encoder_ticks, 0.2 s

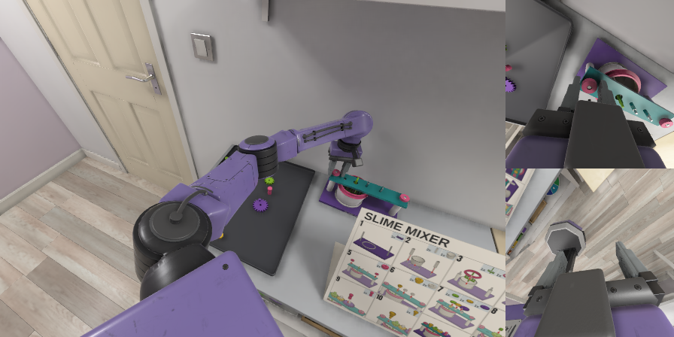R joints 170 -19 -34 129 44 -65 -31, 348 -376 305, 0 0 -100, 0 -100 0, 94. L joints 72 36 114 47 -75 -108 92, 646 373 119, 0 0 -100, 75 -66 0, 35. Torso joints 755. Base. Head 58 46. Camera 93 68 712, 37 59 -72, 85 -53 0
3978,1832,1661,3520,2549,1309,1698,94,2864,2454,3343,2581,1198,814,3090,35,755,0,0,2048,2708,2574

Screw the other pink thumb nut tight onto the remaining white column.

3979,1831,1661,3519,2549,1307,1700,94,2870,2456,3331,2581,1206,819,3475,35,754,0,0,2048,2707,2575
